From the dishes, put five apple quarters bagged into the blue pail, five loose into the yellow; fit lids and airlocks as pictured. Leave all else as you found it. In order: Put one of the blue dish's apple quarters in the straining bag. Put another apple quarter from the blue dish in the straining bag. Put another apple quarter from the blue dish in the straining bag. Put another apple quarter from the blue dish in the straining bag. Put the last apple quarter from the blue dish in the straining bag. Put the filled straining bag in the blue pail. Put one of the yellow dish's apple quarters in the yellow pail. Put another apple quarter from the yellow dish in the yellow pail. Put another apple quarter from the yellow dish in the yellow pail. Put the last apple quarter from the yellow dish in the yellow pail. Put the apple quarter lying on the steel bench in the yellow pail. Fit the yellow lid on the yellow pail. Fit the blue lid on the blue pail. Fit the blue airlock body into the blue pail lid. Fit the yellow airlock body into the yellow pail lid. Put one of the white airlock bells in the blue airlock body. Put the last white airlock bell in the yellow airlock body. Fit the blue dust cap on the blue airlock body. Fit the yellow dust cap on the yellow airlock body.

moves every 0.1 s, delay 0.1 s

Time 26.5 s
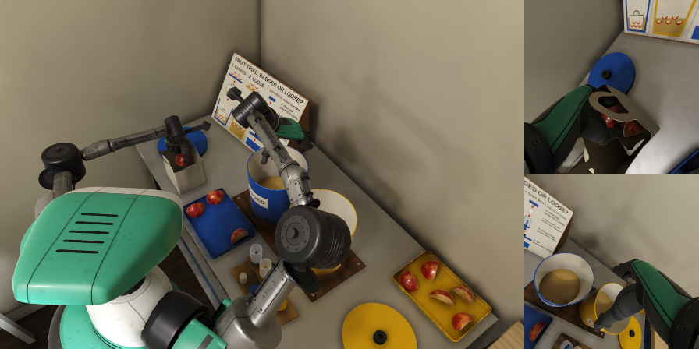C549 R512683427500600500581500558096t515488623i521606624m504606625r487607622l472604602e521636331 L429760491505598483532482407030t515477624i524432626m506431625r490457556l478458550e363700429

hold
L500501500t501487497i499508498m499507498
hold
hold
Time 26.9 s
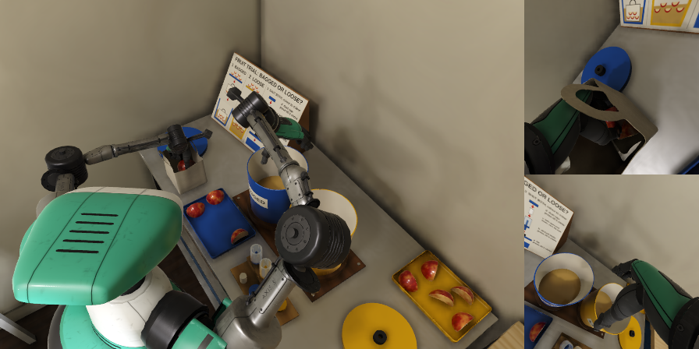C549 R512683427500600500581500558096t515488623i521606624m504606625r487607622l472604602e521636331 L430766491505598483532482407030t515477624i524433625m507432625r490457556l478458550e363702429

hold
Lt501488498i499507499m500506498l500500501
Lt501494499i499501499m500501499r500501502l501502502
L500498500t501503500i500493500m500493500r500503505l501503507
L500495500t500508500i500488500m500489500r500501506l501502507
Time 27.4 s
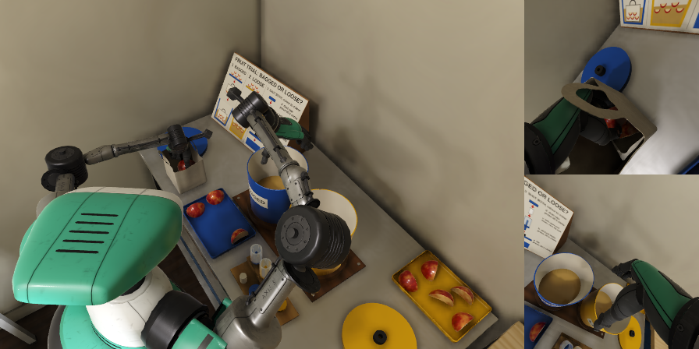C549 R512683427500600500581500558096t515488623i521606624m504606625r487607622l472604602e521636331 L430766491505598483532482407031t515478624i524433626m506431625r490457556l478458551e364702429

L500484500t500509500i500489500m500490500r500501505l500501506
L500471499l500500504e496488500
L500455500t500502500i500498500m500498500r500500502l500500502e495483500
L500443499r500500502
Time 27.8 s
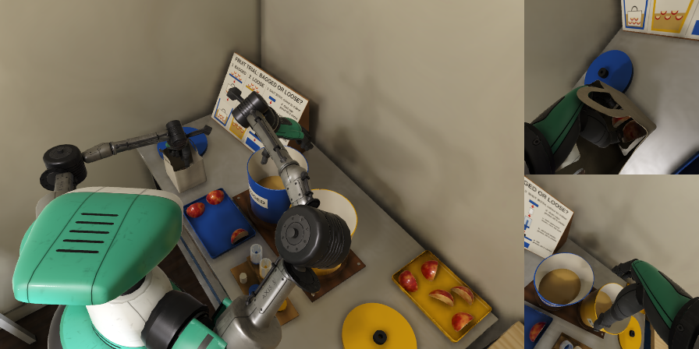C549 R512683427500600500581500558096t515488623i521606624m504606625r487607622l472604602e521636331 L430760491506598483532482407050t515486624i524420625m506420625r490459563l478461559e363699429

L501439495i500501500m500501500r500500502
L503443488501499500500
L509464469502497501500r500501501
L514488451503496502500
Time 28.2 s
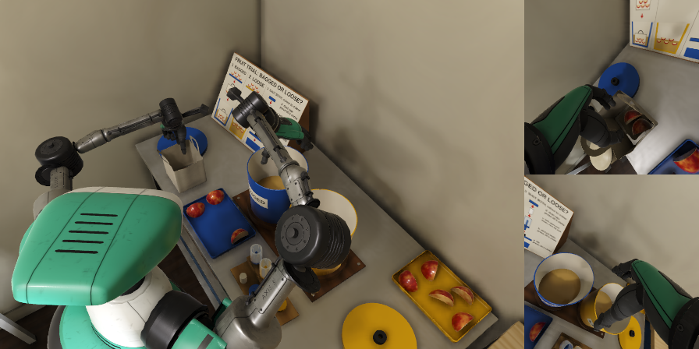C549 R512683427500600500581500558096t515488623i521606624m504606625r487607622l472604602e521636331 L430736488506599484533483407050t515486624i524421626m506421625r490459565l478461560e361693429

L516510443504495502500e498502499
L516523443505495502500e503505501
L515534447504495502500
L514542452504495502500
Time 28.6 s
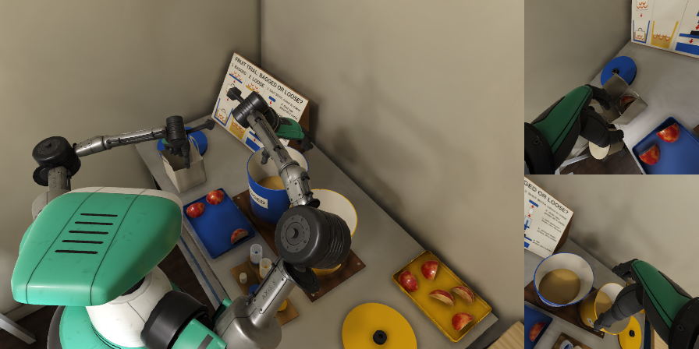C549 R512683427500600500581500558096t515488623i521606624m504606625r487607622l472604602e521636331 L436737467505600492539491409050t515486624i524421625m506421625r490460566l478461560e361693429

L512547458504495503500
L510549465504496503500
L507541474503497501500
L505529482502497501500
